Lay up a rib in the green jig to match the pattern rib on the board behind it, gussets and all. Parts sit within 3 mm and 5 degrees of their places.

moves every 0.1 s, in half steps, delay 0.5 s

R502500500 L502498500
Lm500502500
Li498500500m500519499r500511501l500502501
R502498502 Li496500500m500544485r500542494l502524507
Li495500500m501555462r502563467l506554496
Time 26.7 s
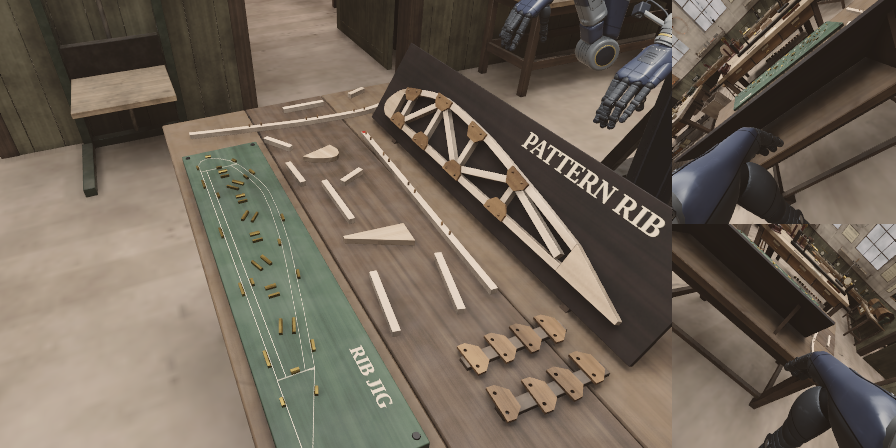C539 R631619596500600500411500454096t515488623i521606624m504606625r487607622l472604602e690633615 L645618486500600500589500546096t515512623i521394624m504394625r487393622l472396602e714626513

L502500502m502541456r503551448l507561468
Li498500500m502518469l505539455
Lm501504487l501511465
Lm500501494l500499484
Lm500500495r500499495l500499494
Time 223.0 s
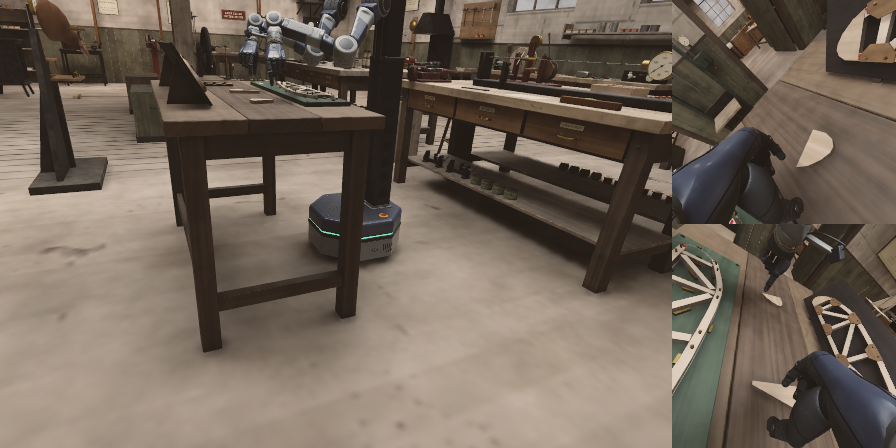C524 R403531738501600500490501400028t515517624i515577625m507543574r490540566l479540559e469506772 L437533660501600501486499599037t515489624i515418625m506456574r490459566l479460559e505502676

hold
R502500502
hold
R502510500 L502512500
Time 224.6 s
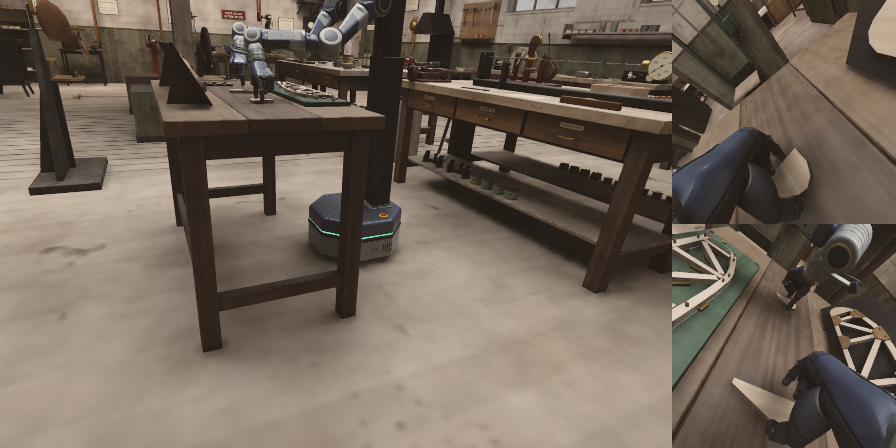C524 R394541726500600500515500401032t514514624i515579625m506543574r490540566l479540559e459500773 L426549647500600500454500589035t515488624i515419625m506456574r490459566l479460559e492497682

Lt501486498i501514498m500500497r500500497l500500497
Lt501483498i502517497m500500497
L502496502m500500497r500500497
L502476502t501481497i502518496m500500497r500500497l501499498
L504450502498502500500m500500497l501499498
L512432504500514500500m500500497r500500497l500499498
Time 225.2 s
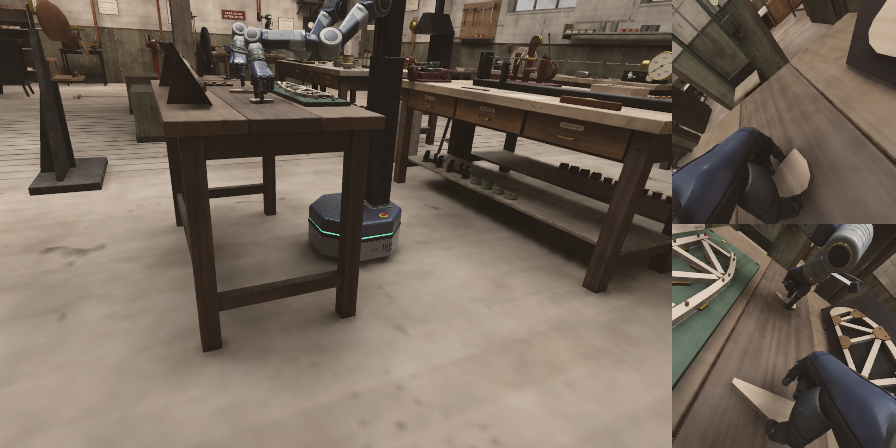C524 R394542726500600500515500401032t514514624i515579625m507543574r490540566l479540559e459500773 L426549647500600500454500589030t515485624i515424625m506456574r490459566l479460559e492497682

L524428507500532500500e539502466
L538448509500550500500m500500497r500499497l500500498e568518461
L546474512500564498500e587534467
L549492514500572498500m500500497r500499498l500499498e597540476
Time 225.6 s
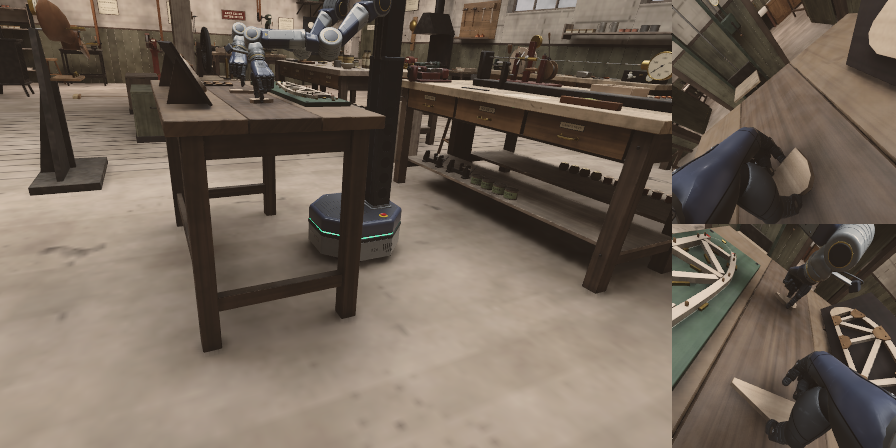C524 R394542726500600500515500401032t514514624i515579625m507543574r490540566l479540559e459500773 L426547647500600500455500589028t515484624i515425625m506456570r490459562l479460556e492497682

L549496516500574500500e603536484
L547496516502572500500m500499498r499499498e602530492
L547496516500572500500e598526500
L547496516500574500500e598522504
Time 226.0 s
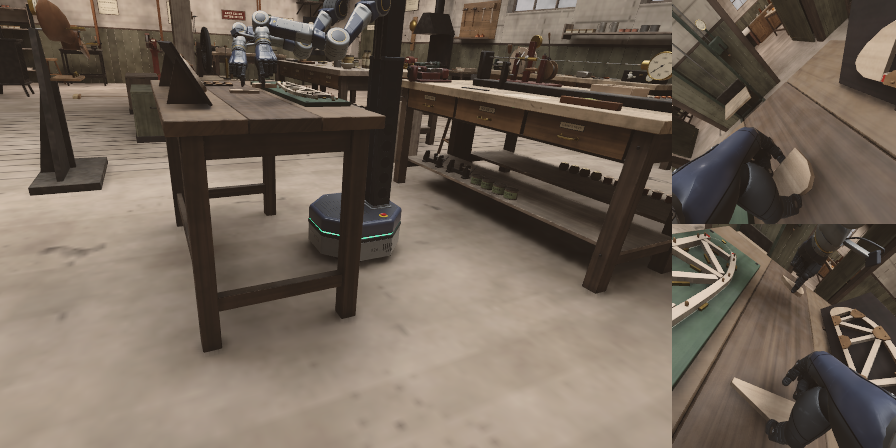C524 R394541726500600500515500401032t514514624i515579625m506543574r490540566l479540559e459500773 L431533648500600500475500597028t515484624i515425625m506456567r490459559l479459553e502498675

L549496514500574500500e594514510
L549496514500572500500e588506511
L547498514500572500500e578500509
L547498514502572500500e570492507
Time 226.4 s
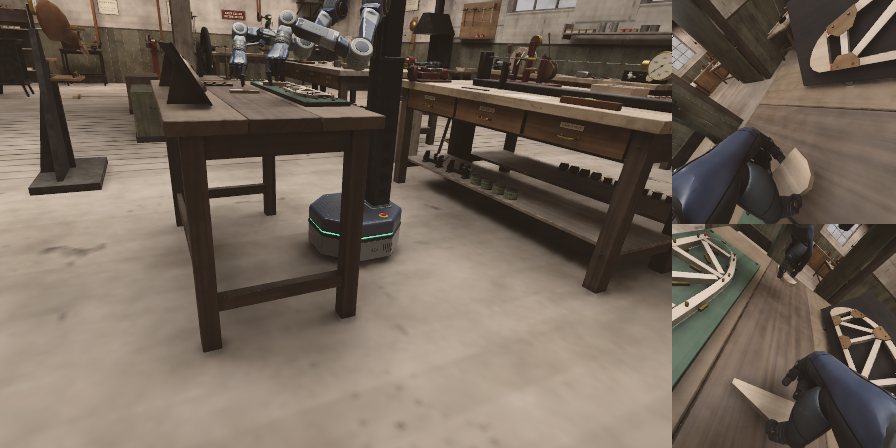C524 R394541726500600500515500401032t514514624i515579625m507543574r490540566l479540559e459500773 L440532650500600500523500597028t515484624i515426625m506456564r490458557l478458552e524506672

L549496514502572500500e562484502
L549496514500574500500
L549498514500574498500
L550496512500572498500
